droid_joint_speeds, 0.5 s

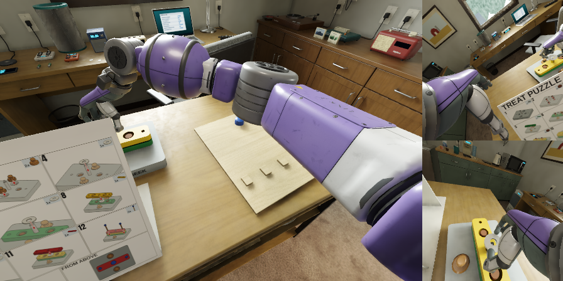R joints 112 15 -76 62 91 -59 -2, 628 59 114, -18 16 -97, 66 75 0, 24, tips 16 20 107, 16 73 108, 6 44 67, -10 42 59. L joints 143 82 -70 105 89 -95 23, 453 398 348, 0 0 -100, -100 0 0, 96, tips 15 12 123, 21 -106 124, 4 -106 125, -13 -107 122. Torso joints 359. Base. Head -27 45. Camera 179 -37 440, 62 -32 -71, -46 -89 0

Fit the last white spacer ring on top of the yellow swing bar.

[-0.02, 0.01, -0.05, 0.00, 0.01, 0.05, -0.01, 0.79, 0.000, 0.000, 0.000, 0.000, 0.000, 0.000, 0.000, 0.000, 0.000, 0.000, 0.000, 0.000, 0.00, 0.00, 0.00, 0.00, 0.00, 0.00, 0.00, 0.00, 0.000, 0.000, 0.000, 0.000, 0.000, 0.000, 0.000, 0.000, 0.000, 0.000, 0.000, 0.000, 0.000, 0.000, 0.000, 0.000, 0.00, 0.00]
